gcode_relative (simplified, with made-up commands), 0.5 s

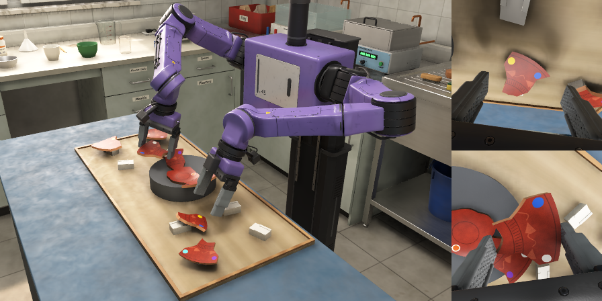R 546 -46 111, 13 -19 -97, 53 -82 23, 83. L 558 233 81, 42 -9 -90, 19 98 -1, 94. Base. Camera 1079 984 672, -54 -71 -44, -80 60 1

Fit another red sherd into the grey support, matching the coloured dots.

T1 G91 G1 X1.4 Y-1.2 Z-30.3 A-0.1 B0.7 C0.0 S76.7
T2 G91 G1 X17.3 Y-3.4 Z-32.7 A-0.2 B0.7 C0.1 S90.1
